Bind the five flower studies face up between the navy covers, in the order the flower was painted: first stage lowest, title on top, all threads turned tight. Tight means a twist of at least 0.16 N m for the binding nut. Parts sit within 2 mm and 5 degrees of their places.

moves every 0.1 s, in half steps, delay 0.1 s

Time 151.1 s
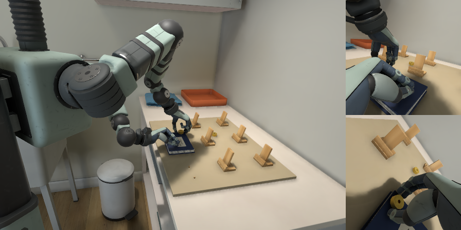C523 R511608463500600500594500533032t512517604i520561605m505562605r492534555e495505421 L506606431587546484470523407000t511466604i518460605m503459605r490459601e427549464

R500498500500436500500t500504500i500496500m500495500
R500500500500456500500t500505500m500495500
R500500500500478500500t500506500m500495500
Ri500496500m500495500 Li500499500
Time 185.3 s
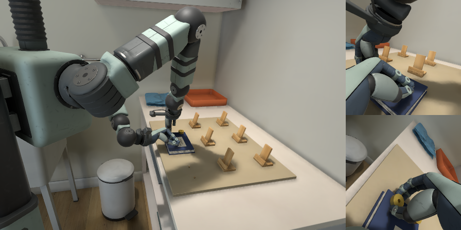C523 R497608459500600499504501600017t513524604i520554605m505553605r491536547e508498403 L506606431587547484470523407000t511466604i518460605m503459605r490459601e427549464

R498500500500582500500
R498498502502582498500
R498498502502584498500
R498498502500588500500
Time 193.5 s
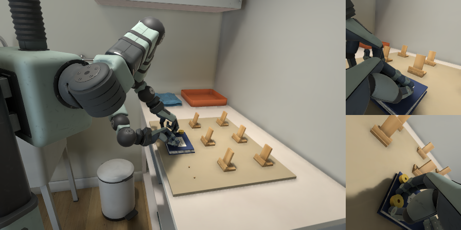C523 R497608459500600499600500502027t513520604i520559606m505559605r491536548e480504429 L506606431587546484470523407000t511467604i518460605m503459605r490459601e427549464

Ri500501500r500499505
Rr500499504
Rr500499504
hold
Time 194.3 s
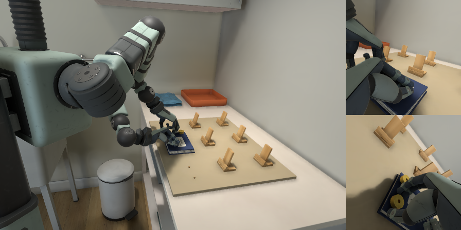C523 R497608460500600499599500511032t513517604i520561606m505562605r491534555e481503428 L506606431587546484470523407000t511467604i518460605m503459605r490459601e427549464

R500500500500410500500
R502500498500408500500
R502500498500414500500
R500500498500418500500
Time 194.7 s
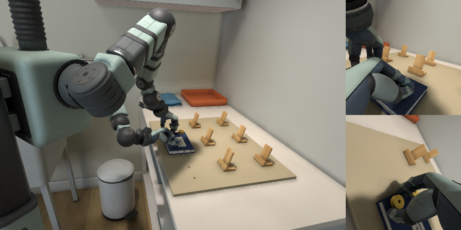C523 R497608459500600499574500567032t513517604i520561606m505562605r491534555e489498421 L506606431587546484470523407000t511467604i518460605m503459605r490459601e427549464

R500500498500420500500
R502500500500420500500
R502500500500414500500
R500500500500406500500
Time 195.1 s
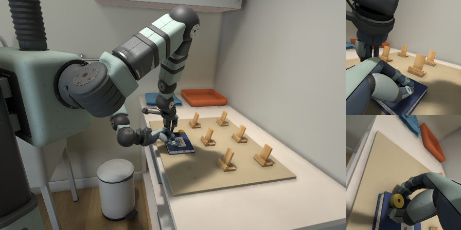C523 R497608459501600499523501597032t513517604i520561606m505562605r491534555e505497407 L506606431587547484470523407000t511466604i518460605m503459605r490459601e427549464

R498500502500400500500 Li500499500
R498500502500394500500
R498500502500390500500
R498500500498390500500
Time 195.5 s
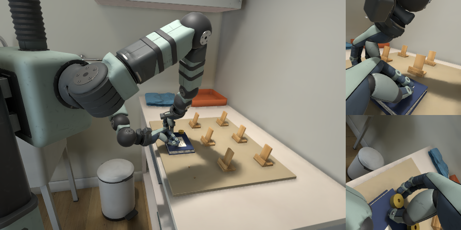C523 R498608460501600500450500586032t513517604i520561606m505562605r491534555e512501400 L506606431587547484470523407000t511467604i518460605m503459605r490459601e427549464

R498500498498392500500
R498500498498392500500
R498500498498392500500
R496500500498394500500
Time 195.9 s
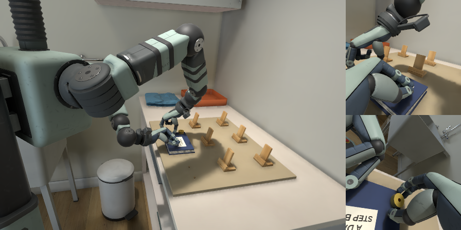C523 R498608460501600500403501522032t513517604i520561606m505562605r491534555e509508410 L506606431587547484470523407000t511467604i518460605m503459605r490459601e427549464

R496498500498408500500t500503500i500496500m500497500
R498498498498432500500t500505500i500494500m500495500
R500500496500460500500i500494500m500495500
R498500498500484500500t499504500i500494500m500495500
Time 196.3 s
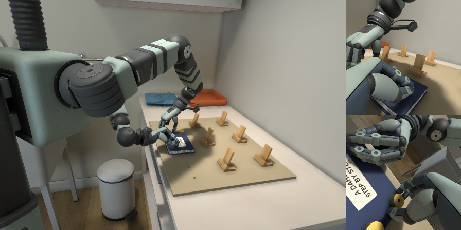C523 R497608460501600500407500462025t513520604i520557606m505558605r491534555e501515421 L506606431587546484470523407000t511467604i518460605m503459605r490459601e427549464

R498500500500496500500t499504500i500494500m500495500
R500500500t500499500i500499500m500495500
Rt500501500i499497499m500499500
Rt501507498i499494498m500497498
R500500500500508500500t501515496i498490497m500494497r500500498
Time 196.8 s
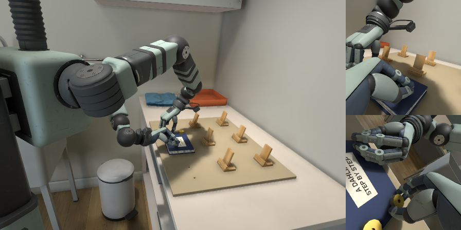C523 R497608460500600500409500458020t513521605i520555606m505554606r491534555e500516422 L506606431587546484470523407000t511467604i518460605m503459605r490459601e427549464

R500500500500522500500t502519494i498488496m500491496
R500498500500546500500t502516495i498490497m500493497r500500497
R500498498500572500500t502512497i499491498m500495498
R500500498502590500500r500500498
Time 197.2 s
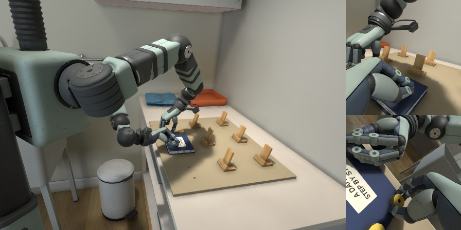C523 R497608460501600499403500476017t512524604i520554606m505553605r491534553e503514420 L506606431587546484470523407000t511467604i518460605m503459605r490459601e427549464

R500500498502598500500r500500498
R500498500500600500500t502514496i498490497m500494498r500500498e533466439
R500500500500598500500t503516495m500493497r500501498
R500500500500598500500t503514496m500494498r500501498
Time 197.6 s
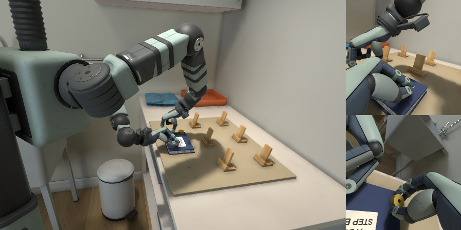C523 R497608460500600499410501545017t512523604i521553606m505553605r491534550e510507408 L506606431587546484470523407000t511466604i518460605m503459605r490459601e427549464

R500498500502600500500t503513496i498491497r500501498
R500500500502600500500t503515496i498490497r500501498
R500500500500600500500t504517495i498489496m499492497
R500498500500596500500t504518494r500501499
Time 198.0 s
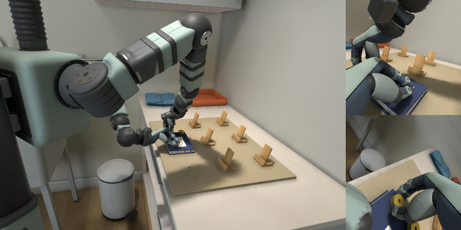C523 R497608460500600500464500593017t512524604i520553606m505553605r491535548e512501400 L506606431587547484470523407000t511466604i518460605m503459605r490459601e427549464

R500498500500590498500
R500498500500584498500e455490549
R498498500502582500500
R498498500502582500500t504515495m500493497
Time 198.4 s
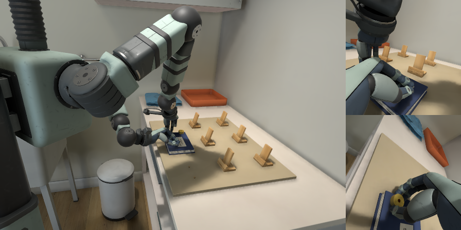C523 R497608459500600499531501595017t512524604i521554606m505553605r491536547e505497407 L506606431587546484470523407000t511466604i518460605m503459605r490459601e427549464

R498498502500584500500t504517495
R498498502500590500500
R498498500500596500500t506518494 Li500499500
R500498500500598500500m500492496 Lt501497499
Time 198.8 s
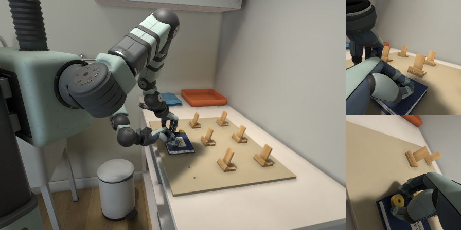C523 R497609459500600500581500559017t510524604i521553606m505554605r491536547e489499421 L506606431587547484470523407000t511466604i518460605m503459605r490459601e427549464

R500498500500588500500
R500498500500566500500
R500498498500540500500t505510497i498494498m500495498
R500498496498518500500t498501500i500501500m500498500
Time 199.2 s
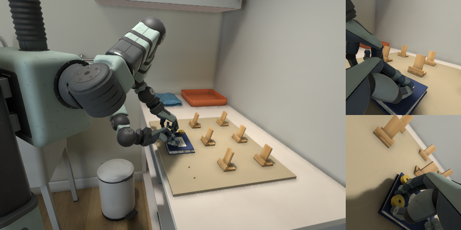C523 R497608460500600500600500501016t512524604i521552605m505555605r491536547e481504429 L506606431587546484470523407000t511466604i518460605m503459605r490459601e427549464

Rt497499500i500502500m500499500
Rt498499500m499500500
Rt499499500i500501500
Ri500501500m500500499
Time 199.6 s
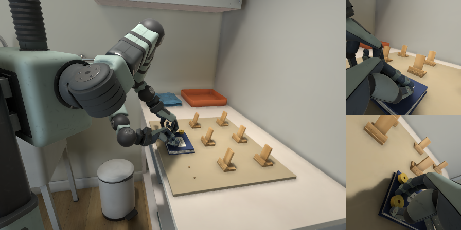C523 R497608460500600500600500493020t510522604i521554606m505556606r491536547e480505429 L506606431587546484470523407000t511466604i518460605m503459605r490459601e427549464

R500502498500500500500t499496500i500505500m500504499
Rt501494500i500509500m500507499r500499504
R500500500t502495500i499508500m500506500r500498505
Rt502498500i499503500m500502500r501498506
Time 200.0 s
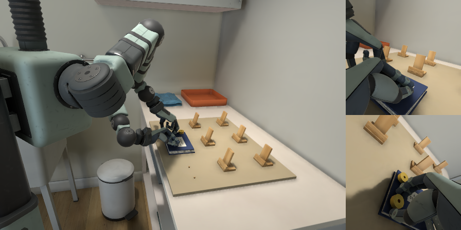C523 R497608459500600500600500493031t510518604i521561606m505561605r491535549e480505429 L506606431587546484470523407000t511466604i518460605m503459605r490459601e427549464

Rt502500500r500499504
Rr500500503
Rr500500502
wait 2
R500500498500486500500
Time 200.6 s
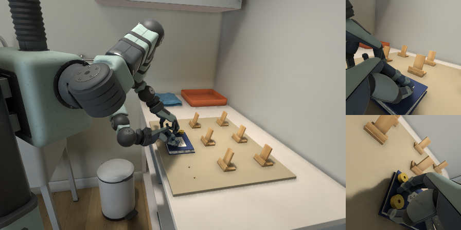C523 R497608460500600500600500493032t512517604i520562606m505562605r492534555e480505429 L506606431587546484470523407000t511466604i518460605m503459605r490459601e427549464

R500500498500468500500
R500498498500444500500
R500498500500422500500e533476471
R500500500500412500500
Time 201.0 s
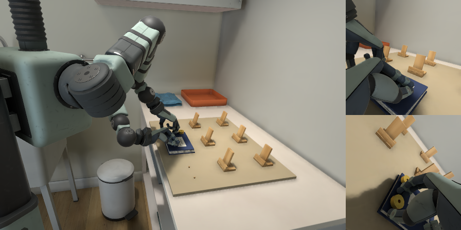C523 R497608459500600499599500517032t512517604i520562606m505562605r492534555e481502427 L506606431587546484470523407000t511466604i518460605m503459605r490459601e427549464

R500500498500412500500
R500498498500414500500
R500500498500418500500t500501500i500497500m500499500e563484441
R502500500500434500500t500505500i500494500m500496500
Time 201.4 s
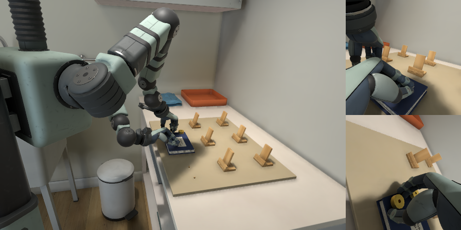C523 R497608459500600499568500573032t512517604i520562606m505562605r492534555e494497417 L506606431587546484470523407000t511466604i518460605m503459605r490459601e427549464

R500498500500454500500i500494500m500496500
R500500500500476500500t500504500i500494499m500496500
R498500500t500504500i500494499m500496500
R498500500500498500500t500504500i500494500m500496500
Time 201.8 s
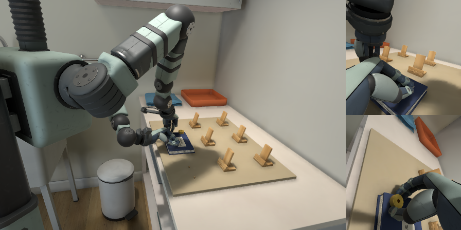C523 R497608459500600500538500593023t512521604i520556606m505558605r492534555e502496409 L506606431587547484470523407000t511466604i518460605m503459605r490459601e427549464

Rt500499500i499500500m501496500
Ri499501500m501496500
Rt501501500i500498499m501500500
R500500500500506500500t501510498i500493499m500497499
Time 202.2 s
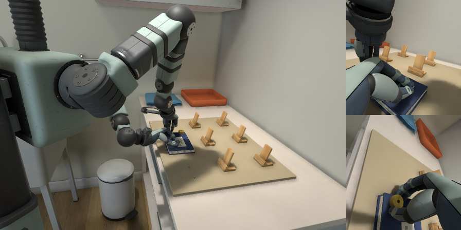C523 R497608459501600500537500593021t512521605i520555606m506554605r492534555e502496409 L506606431587547484470523407000t511466604i518460605m503459605r490459601e427549464

R498500500500512500500t502517495i499489497m499494497r500500498
R498500500500522500500t502517495m499493497
R498500500500532500500t502517495i498490497m499493497r500500497
R498500500500538500500t503517495i498489497m500493497
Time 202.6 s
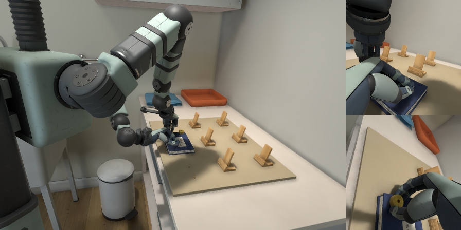C523 R497608459500600500545500589017t511523604i521553606m505553605r492534554e500496411 L506606431587547484470523407000t511466604i518459605m503459605r490459601e427549464

R498500500500538500500t505519494i498489496m500491496r500500498
R500500500500538500500t507521493i498488496m500490496r500500498
R500500500500540500500t509522493r500500498
R498498498500540500500t511523492m499489495r500500498
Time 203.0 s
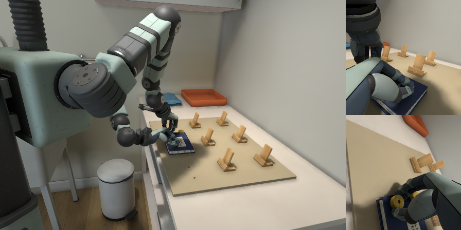C523 R497608460500600500568500573016t507524604i521551605m506554605r492534551e491497418 L506606431587546484470523407000t511466604i518459605m503459605r490459601e427549464

R498500498500540500500t512523492i497489496r500500498
R500500500500540500500r500501498
R498500500500540500500
R498500498500538500500t514522492i497488495r500501499 Lt501496500
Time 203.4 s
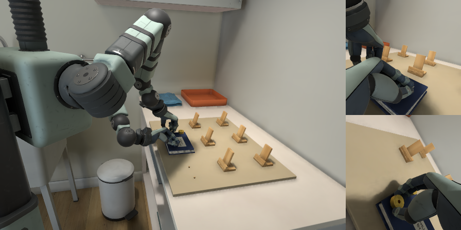C523 R497608460501600499586500550016t507524604i521551605m506554605r492534549e484498424 L506606431587546484470523407000t511466604i518459605m503459605r490459601e427549464

R498500498500538502500 Li500500499
R500500498500540502500
R500500496500540500500m499487495r500501499 Lt501497499
R500500496500538500500
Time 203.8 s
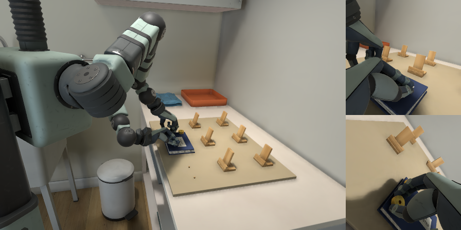C523 R497608460500600500597500524016t514525604i521550605m506555605r492535548e480501427 L506606431587546484470523407000t511466604i518460605m503459605r491459601e427549464

R500500496500538500500t505521492i497489496 Lt501498499i500499500
R500500496500530500500 Lt501497499
R500500496498520500500
R500500494498512500500
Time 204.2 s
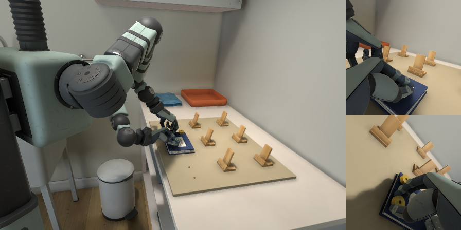C523 R497608460500600500600500499016t513525604i521550605m506556605r492536547e478504429 L506606431587546484470523407000t511466604i518460605m503459605r491459601e427549464

hold
hold
Rt506517494i498492497m498488495
Rt502507498i499497499m499495498
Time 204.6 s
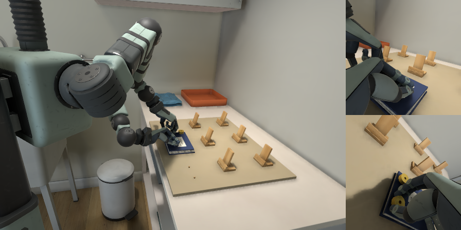C523 R497608460501600500600499494016t513525604i521550605m506556606r492536547e478504430 L506606431587546484470523407000t511466604i518460605m503459605r491459601e427549464

Rt500499500i500501500m501500500
Rm501501500
Rt500499500
Ri499500500m500501500
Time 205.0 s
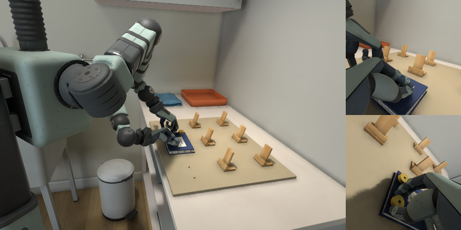C523 R497608460501600500600499493020t513523604i521553605m507558606r492536547e478504430 L506606431587546484470523407000t511466604i518460605m503459605r490459601e427549464

Rt500498500i499501500m500502500
Rt500494500i500507500m499506500r500499502
Ri499509499r500499504
Rt500496500i499509499m499502499r500498505
Ri499503499r500499505
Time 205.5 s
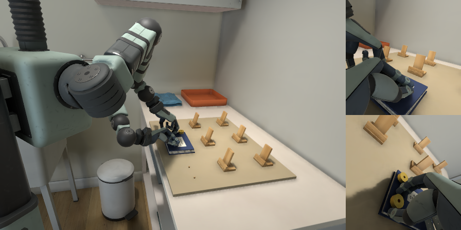C523 R497608459501600499600499493032t513518604i521561605m506563606r492535550e478504430 L506606431587546484470523407000t511466604i518460605m503459605r490459601e427549464

Ri499500500r500499504
Rr500500503
Rr500500502
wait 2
R500500500500484500500
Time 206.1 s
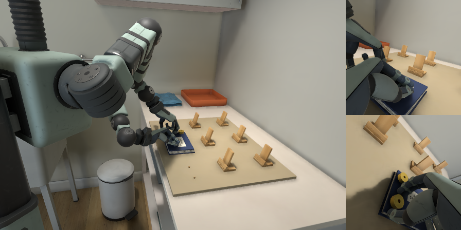C523 R497608459501600499600499493033t513517604i519562605m506562605r492534555e478504430 L506606431587546484470523407000t511466604i518460605m503459605r490459601e427549464

R500500500500464500500 Li501499500
R500500498500440500500
R502498498500420500500
R500498500500408500500 Lt501497499
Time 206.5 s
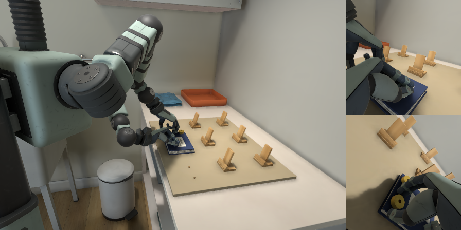C523 R497608460501600499598499519033t513517604i519562605m506562605r492534555e479501428 L506606431587546484470523407000t511466604i518460605m503459605r490459601e427549464

R500500500500406500500
R502500498500408500500e563478447
R502500498500414500500t500501500m499499500e545478455
R500498500500432500500t500504500i501497500m499496500e533488465
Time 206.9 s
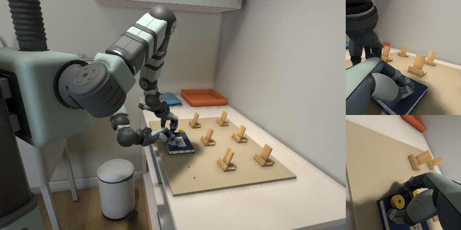C523 R497609459500600499564500577033t513517604i519562605m506562605r492534555e490496418 L506606431587546484470523407000t511466604i519460605m503459605r490459601e427549464

R500498500500452500500
R500500500500472500500t500504500i500496500m500496500
Rt500504500i500496500m500496500
R498500500m500496500
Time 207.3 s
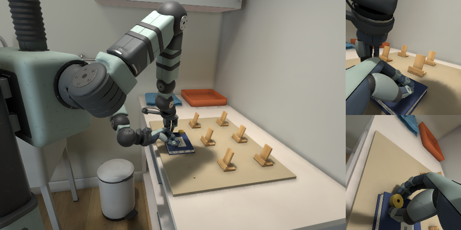C523 R497608459501600500531500595026t513520604i520559605m505558605r492534555e497494412 L506606431587547484470523407000t511466604i519460605m503459605r490459601e427549464

Rt500504500i500497500m500496500
Rt500498500i500496500m500496500
Rm500498500
R500500500500506500500t500501500i500501500m501500500
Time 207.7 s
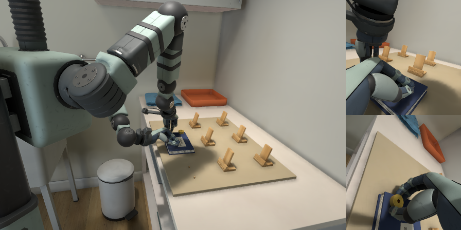C523 R497608459501600500530500595021t512521605i520555605m505554605r492534555e497494412 L506606431587547484470523407000t511466604i519460605m503459605r490459601e427549464

R500500500500512500500t501510498i499498499m500497498r500500499
R498500500500522500500t502519495i499494498m500493497r500500498
R498500500500530500500t503524492i499490497m499489495
R498500500500534500500t504522492r500500498
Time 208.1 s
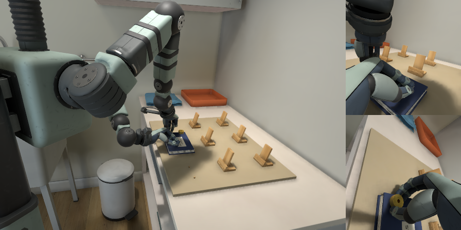C523 R497608459501600500542500591018t511523604i520554605m505553605r492534554e495494414 L506606431587547484470523407000t511466604i519460605m503459605r490459601e427549464

R498498502500536500500i498490497r500500498
R498498502500538500500t507521493i498491497m500488495r500500498
R500498500502538500500t509521493r500500498
R500498500502538500500r500500498
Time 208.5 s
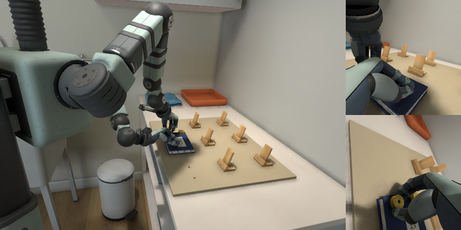C523 R497608459500600500564500577017t507524604i520552604m506554605r492534552e487494419 L506606431587547484470523407000t511466604i519460605m503459605r490459601e427549464

R500500500500538500500
R500500498500538500500t508522492i498493498r500500498
R500498498500536500500
R502500496500536500500
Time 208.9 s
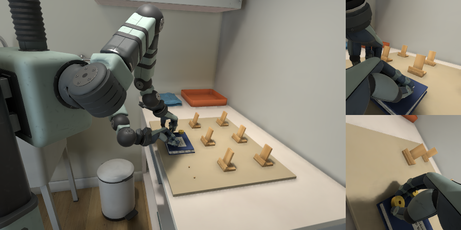C523 R497608460500600500582500557017t510524604i520551604m507555605r492534549e479496424 L506606431587546484470523407000t511466604i519460605m503459605r490459601e427549464

R502500496500538500500m498485494r500501498
R502500496500538500500
R502500496500538500500t511522492e496514512
R498500500500538502500e510516508
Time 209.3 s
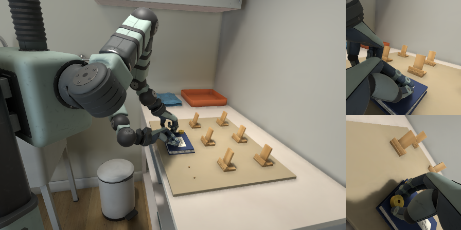C523 R498608459501600500595499532016t509524604i520553605m506553605r492535547e475498427 L506606431587546484470523407000t511466604i519460605m503459605r490459601e427549464

R498500500500538502500m499488495r500501500
R498500502500536500500
R498500502500534500500
R498500500500528500500t514522492i498491497m499487494
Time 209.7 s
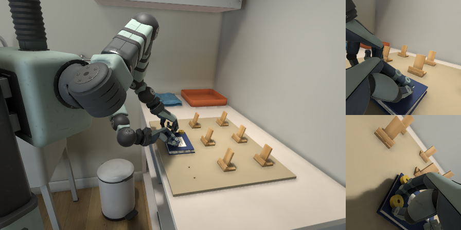C523 R498608459501600500600499506016t507524604i520553605m506554605r492536547e475501429 L506606431587547484470523407000t511466604i519460605m503459605r490459601e427549464

R498500500500520502500
hold
R498500502500504500500 Li500499500
Rt515522492m498487494
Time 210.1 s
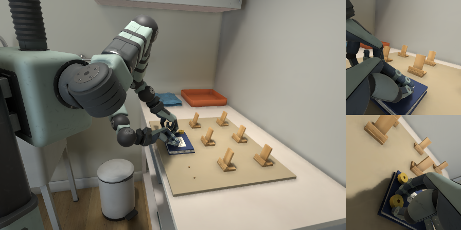C523 R498608459500600500600500494016t508524604i520553605m506554605r492536547e475502430 L506606431587547484470523407000t511466604i519460605m503459605r490459601e427549464

hold
Rt513518494i499492497m499489495
Rt505507499i499497499m501496499
Rt499500500i500499500m501502501
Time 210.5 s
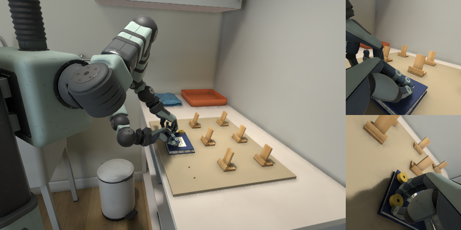C523 R497608459501600499600499494016t509525604i520554605m505552605r492536547e474503430 L506606431587547484470523407000t511466604i518460605m503459605r490459601e427549464

Rt499499500i499500500
Rt499499500m501502500
Rt501499500i499501500
Rt501498500i500502500m501502499
